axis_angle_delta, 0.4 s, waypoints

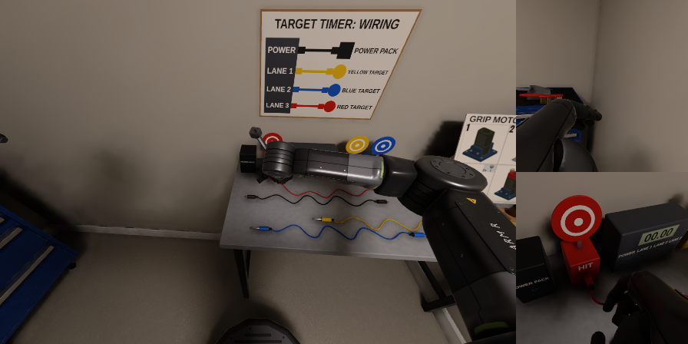R 550 -28 76, 23 43 -87, 68 -71 -17, 15, tips 17 26 106, 17 68 107, 6 44 74, -10 41 66, -21 39 59. L 362 482 376, 78 16 -60, -9 -93 -36, 96, tips 15 12 123, 21 -106 124, 4 -106 125, -13 -107 122, -28 -104 102. Base. Head 0 38. Camera 114 2 501, 74 0 -67, 0 -100 0

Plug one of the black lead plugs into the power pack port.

right position: -2.5 1.1 -0.8; rotation: -0.15 -0.13 0.98 18.8; gripper: 1.5; thumb: -0.1 0.0 0.0; index: 0.0 0.0 0.1; middle: 0.0 0.0 0.0; ring: 0.0 0.0 -0.1; little: 0.0 0.0 0.0
left position: 0.0 0.0 0.0
base: 0.0 0.0 0.0
head: 0.1 0.0
